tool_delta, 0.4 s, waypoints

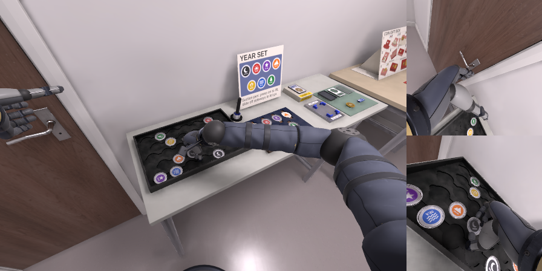R -43 539 418, 0 100 1, -62 -1 79, 25, tips 17 19 107, 17 75 107, 7 43 69, -10 40 61, -21 40 55. L -364 212 317, 17 37 91, 91 -40 -1, 96, tips 15 12 123, 21 -106 124, 4 -106 125, -13 -107 122, -28 -104 102. Camera 1425, 0 72 70, 100 0 0

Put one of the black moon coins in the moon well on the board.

R499500467500500500485t500507498i501494499m500500496r500501496l500500497 L500500500
